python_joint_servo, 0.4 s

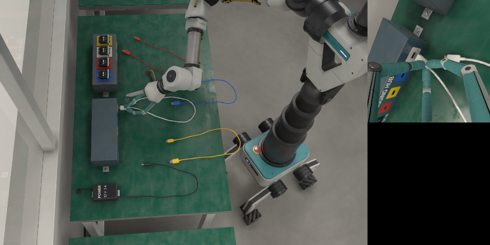R joints 48 57 -84 106 14 -69 -82, 631 -372 32, 58 -31 -75, -67 34 -66, 5, tips 0 -14 196, 6 -1 200, -6 -1 200. Torso joints 421. Base. Camera 941 398 1544, -28 -35 -89, -85 52 6
arm.servo_j([0.834, 1.000, -1.459, 1.857, 0.237, -1.211, -1.431])
arm.gripper.move(0.005)
arm.move_thumb(0.000, -0.014, 0.196)
arm.move_index(0.006, -0.001, 0.200)
arm.move_middle(-0.006, -0.001, 0.200)
torso.move(0.421)
base.move(0.000, 0.000, 0.000)

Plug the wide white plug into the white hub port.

arm.servo_j([0.839, 0.996, -1.457, 1.842, 0.241, -1.202, -1.439])
arm.gripper.move(0.017)
arm.move_thumb(0.000, -0.007, 0.194)
arm.move_index(-0.017, -0.010, 0.190)
arm.move_middle(0.017, -0.010, 0.190)
